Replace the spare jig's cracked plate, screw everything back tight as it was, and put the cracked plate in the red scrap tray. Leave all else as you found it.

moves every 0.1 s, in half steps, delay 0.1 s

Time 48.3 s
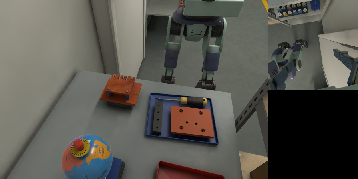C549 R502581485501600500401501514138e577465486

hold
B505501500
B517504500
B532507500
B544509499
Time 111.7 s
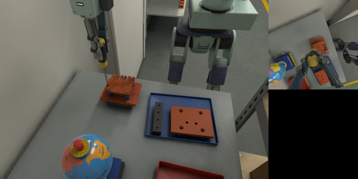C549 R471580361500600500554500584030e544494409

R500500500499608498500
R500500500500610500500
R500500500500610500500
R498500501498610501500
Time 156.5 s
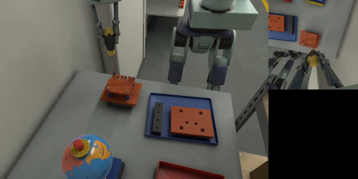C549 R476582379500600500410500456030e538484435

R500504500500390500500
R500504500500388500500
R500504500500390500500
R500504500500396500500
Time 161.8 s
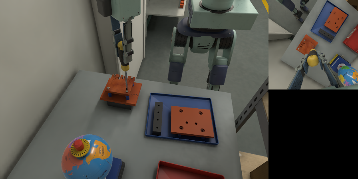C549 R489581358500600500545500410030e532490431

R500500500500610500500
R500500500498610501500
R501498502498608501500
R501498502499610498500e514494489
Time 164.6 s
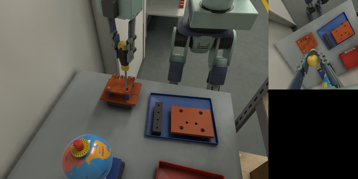C549 R488581357500600500578500438030e559487405

R502500499500522500500
hold
hold
hold
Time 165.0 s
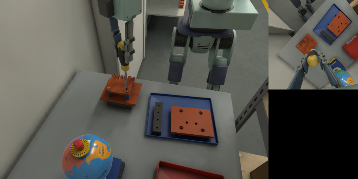C549 R488581357500600500572500431030e559487405

hold
R500504500
R500506500
R500510500
R500510500500494500500
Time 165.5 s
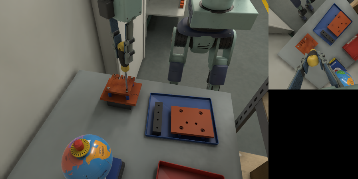C549 R488582357500600500572500431030e559487405

R502506499500456500500
R502504499500416500500
R500504500500400500500
R500504500500396500500
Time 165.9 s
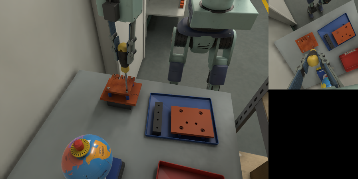C549 R489582357500600500597500475030e557487407

R502504499500394500500
R500504497501396502500
R502504499501396502500
R500504500500394500500
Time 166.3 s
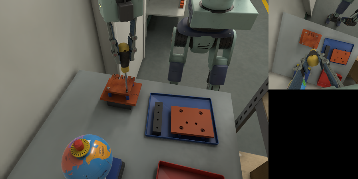C549 R489582357499600500585500552030e554486410

R500504500500396500500e477498523
R500504500502396499500
R500504500500394500500
R501504502500394500500
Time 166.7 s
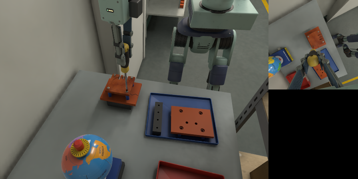C549 R489582357500600500523500597030e550485415

R501504502500394500500
R500504500502394499500
R500504503502394499500
R500504503500396500500
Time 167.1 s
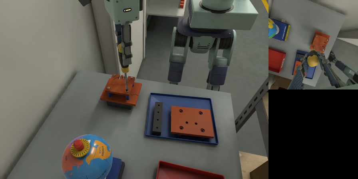C549 R489582357500600500447500585030e547485418

R500504503500394500500
R498504501503394500500
R498504501503392500500
R498504504500396500500e476504521
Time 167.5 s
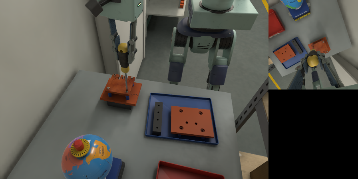C549 R489582358500600500402500520030e544486421

R498504504500396500500
R497504502503394500500
R497504500503394500500
R497504500501394502500
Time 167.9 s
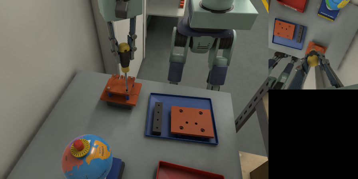C549 R489582358500600500416500445030e539487425

R497504500501394502500
R497504500501394502500
R497504500501396502500
R497504500500394500500e474514518
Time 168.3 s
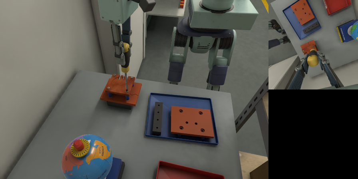C549 R489582358500600500480500402030e536488428

R496504498501394502500
R498504497501396502500
R499504498501396502500
R499502498500402500500
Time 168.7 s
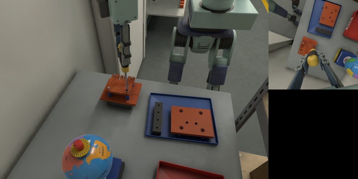C549 R489582357500600501557501418030e531492431

R497496500500448500500
R498488501498502501500
R498488501498554501500
R501494502500590500500e514490492
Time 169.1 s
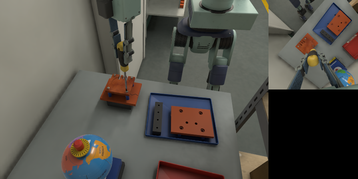C549 R488581357500600500561500420030e531491432

R500498500500606500500
R501500502499610498500
R502500503499610498500
R501498502500608500500
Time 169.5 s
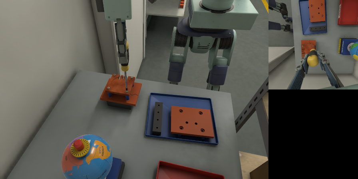C549 R489581358500600500483500401030e535489429

R501498502500610500500
R501500502500610500500
R501500502500608500500
R502500499497610500500
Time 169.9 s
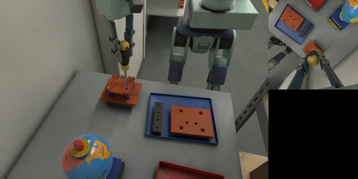C549 R489581358500600500416500446030e540486425

R502498499497610500500
R503498500500610500500
R502500499500608500500
R502500499499608498500e513498487
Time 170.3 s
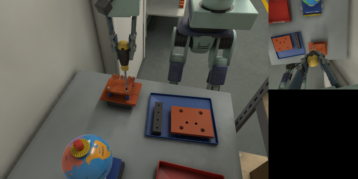C549 R489581358500600500404500526030e544485421

R502498499499612498500
R502498499499610498500
R502500496500610500500
R500500497500608500500
